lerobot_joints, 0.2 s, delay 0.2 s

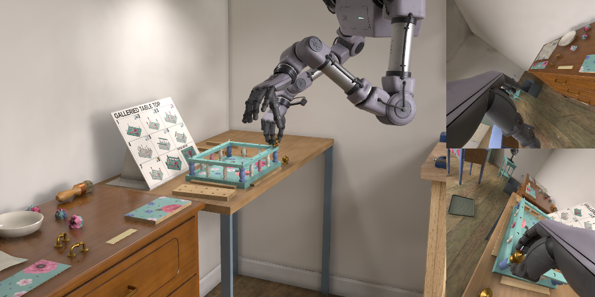R joints -47 43 117 49 -30 -30, 221 -367 109, 0 -2 -100, 80 60 -1, 28, tips 16 25 124, 22 68 126, 5 68 125, -11 40 66, -27 38 59. L joints 0 8 130 155 87 -164, 466 287 315, 12 34 -93, -88 -40 -26, 96, tips 15 12 123, 26 -105 124, 5 -106 125, -16 -106 122, -40 -102 103. Torso joints 667. Base. Camera 910 1766 604, -21 -95 -23, -98 22 -1
{"right_j1.pos": -47.4, "right_j2.pos": 43.1, "right_j3.pos": 117.4, "right_j4.pos": 48.9, "right_j5.pos": -30.3, "right_j6.pos": -29.5, "right_grip.pos": 29, "right_thumb_x.pos": 15.5, "right_thumb_y.pos": 25.5, "right_thumb_z.pos": 124.1, "right_index_x.pos": 22.4, "right_index_y.pos": 68.5, "right_index_z.pos": 125.6, "right_middle_x.pos": 5.0, "right_middle_y.pos": 68.2, "right_middle_z.pos": 125.3, "right_ring_x.pos": -11.3, "right_ring_y.pos": 40.1, "right_ring_z.pos": 65.6, "right_little_x.pos": -27.1, "right_little_y.pos": 37.7, "right_little_z.pos": 59.3, "left_j1.pos": 0.1, "left_j2.pos": 8.0, "left_j3.pos": 130.0, "left_j4.pos": 154.9, "left_j5.pos": 86.8, "left_j6.pos": -164.1, "left_grip.pos": 100, "left_thumb_x.pos": 15.0, "left_thumb_y.pos": 12.0, "left_thumb_z.pos": 123.1, "left_index_x.pos": 25.9, "left_index_y.pos": -105.4, "left_index_z.pos": 124.4, "left_middle_x.pos": 5.0, "left_middle_y.pos": -106.2, "left_middle_z.pos": 125.3, "left_ring_x.pos": -16.1, "left_ring_y.pos": -106.3, "left_ring_z.pos": 121.7, "left_little_x.pos": -39.7, "left_little_y.pos": -102.0, "left_little_z.pos": 103.2, "t1.pos": 667.2, "forward.pos": 0.0, "left.pos": 0.0, "turn_left.pos": 0.0}

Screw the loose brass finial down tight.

{"right_j1.pos": -32.5, "right_j2.pos": 48.1, "right_j3.pos": 110.1, "right_j4.pos": 80.3, "right_j5.pos": -62.7, "right_j6.pos": -84.0, "right_grip.pos": 29, "right_thumb_x.pos": 15.6, "right_thumb_y.pos": 25.6, "right_thumb_z.pos": 124.1, "right_index_x.pos": 22.3, "right_index_y.pos": 69.0, "right_index_z.pos": 125.6, "right_middle_x.pos": 5.0, "right_middle_y.pos": 67.5, "right_middle_z.pos": 125.2, "right_ring_x.pos": -11.5, "right_ring_y.pos": 40.4, "right_ring_z.pos": 65.2, "right_little_x.pos": -27.3, "right_little_y.pos": 37.6, "right_little_z.pos": 59.3, "left_j1.pos": 0.0, "left_j2.pos": 8.1, "left_j3.pos": 130.0, "left_j4.pos": 155.0, "left_j5.pos": 86.9, "left_j6.pos": -164.1, "left_grip.pos": 100, "left_thumb_x.pos": 15.0, "left_thumb_y.pos": 12.0, "left_thumb_z.pos": 123.1, "left_index_x.pos": 25.9, "left_index_y.pos": -105.4, "left_index_z.pos": 124.4, "left_middle_x.pos": 5.0, "left_middle_y.pos": -106.2, "left_middle_z.pos": 125.3, "left_ring_x.pos": -16.1, "left_ring_y.pos": -106.3, "left_ring_z.pos": 121.7, "left_little_x.pos": -39.7, "left_little_y.pos": -102.0, "left_little_z.pos": 103.2, "t1.pos": 667.2, "forward.pos": 0.1, "left.pos": -0.2, "turn_left.pos": 0.0}
